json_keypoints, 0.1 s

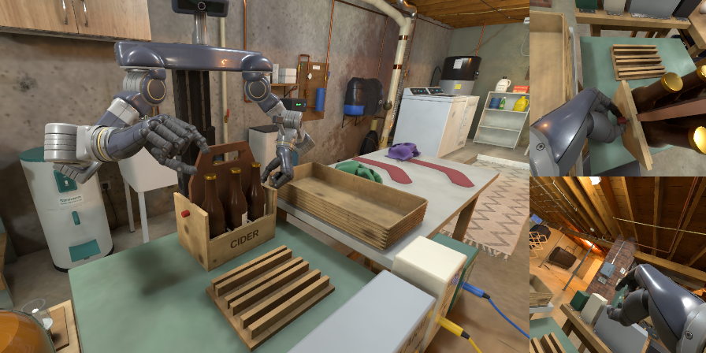R 593 -221 319, 51 67 -54, 41 37 84, 20, tips 15 22 124, 15 72 125, 6 44 74, -10 40 66, -21 39 60. L 404 48 138, -23 -68 -69, -88 -15 45, 2, tips 15 -35 124, 17 -59 125, 7 -45 63, -10 -43 56, -22 -42 51. Base. Camera 1034 -359 463, -78 51 -36, 53 85 3
{"right": {"points": [532.2, -301.5, 384.3, 584.7, -228.2, 302.6, 601.1, -213.5, 336.2], "thumb": [15.0, 22.5, 124.2], "index": [15.4, 71.9, 125.0], "middle": [6.5, 43.5, 73.8], "ring": [-9.7, 39.8, 66.2], "little": [-21.0, 38.8, 59.8]}, "left": {"points": [431.5, 129.6, 220.9, 393.8, 45.9, 142.8, 413.2, 49.1, 133.1], "thumb": [14.5, -35.4, 124.3], "index": [17.3, -59.4, 125.0], "middle": [6.8, -45.3, 63.1], "ring": [-9.8, -43.2, 56.1], "little": [-22.2, -41.9, 51.3]}, "base": [0.0, 0.0, 0.000]}

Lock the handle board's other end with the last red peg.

{"right": {"points": [532.2, -302.1, 384.0, 584.6, -228.7, 302.3, 601.1, -214.0, 336.2], "thumb": [15.7, 23.1, 124.2], "index": [15.4, 71.8, 124.9], "middle": [6.4, 43.7, 73.6], "ring": [-9.8, 39.8, 66.0], "little": [-20.8, 38.7, 59.9]}, "left": {"points": [431.5, 122.8, 221.0, 394.3, 39.0, 143.0, 411.9, 41.9, 134.1], "thumb": [20.7, -62.6, 113.1], "index": [20.3, -33.0, 112.5], "middle": [6.8, -45.3, 63.2], "ring": [-9.9, -43.3, 55.9], "little": [-21.8, -41.9, 51.5]}, "base": [-0.1, 0.0, 0.000]}
